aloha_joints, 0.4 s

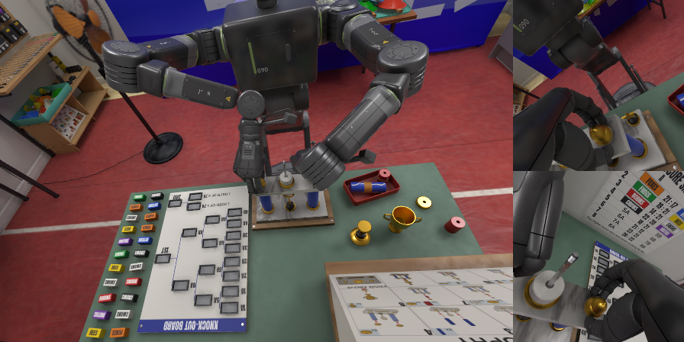R joints 115 23 -118 116 66 -75 111, 450 -73 1066, 0 0 -100, 97 -24 0, 28, tips 14 25 124, 24 68 125, 7 67 125, -10 43 56, -22 42 51. L joints 95 14 -99 61 128 -107 -123, 451 77 1065, 0 0 -100, 99 12 0, 28, tips 16 -25 125, 24 -68 126, 6 -68 125, -10 -43 56, -22 -42 51. Torso joints 380. Base. Camera 831 22 1641, -59 -15 -80, 0 98 -18
[1.654, 0.236, -1.732, 1.067, 2.236, -1.861, -2.151, 0.29, 0.016, -0.025, 0.125, 0.024, -0.068, 0.126, 0.006, -0.068, 0.125, -0.010, -0.043, 0.056, -0.022, -0.042, 0.051, 2.007, 0.407, -2.053, 2.025, 1.155, -1.307, 1.940, 0.29, 0.014, 0.025, 0.124, 0.024, 0.068, 0.125, 0.007, 0.067, 0.125, -0.010, 0.043, 0.056, -0.022, 0.042, 0.051, 0.380, 0.000, 0.000, 0.000]

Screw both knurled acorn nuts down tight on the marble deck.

[1.668, 0.468, -1.739, 1.308, 2.335, -1.438, -1.561, 0.33, 0.016, -0.023, 0.125, 0.024, -0.070, 0.126, 0.006, -0.069, 0.126, -0.010, -0.043, 0.059, -0.022, -0.042, 0.054, 2.028, 0.612, -2.122, 2.047, 1.145, -0.802, 1.179, 0.32, 0.014, 0.024, 0.124, 0.024, 0.069, 0.125, 0.007, 0.069, 0.125, -0.010, 0.041, 0.064, -0.022, 0.040, 0.055, 0.382, 0.000, 0.000, 0.000]
